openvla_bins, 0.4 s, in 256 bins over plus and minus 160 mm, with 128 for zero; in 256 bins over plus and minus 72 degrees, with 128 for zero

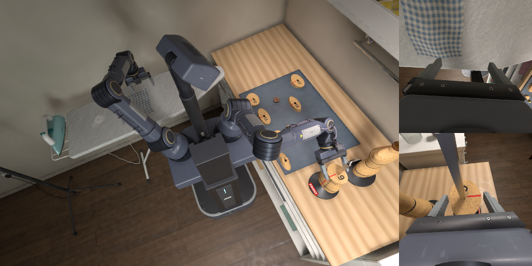R 595 172 981, 37 91 19, -93 38 0, 83. L -324 -265 1301, 19 45 87, 93 -36 -1, 110. Base. Camera 1260, -19 -45 -87

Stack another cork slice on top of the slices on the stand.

105 76 164 127 127 129 204 128 128 128 128 128 128 255 128 128 128
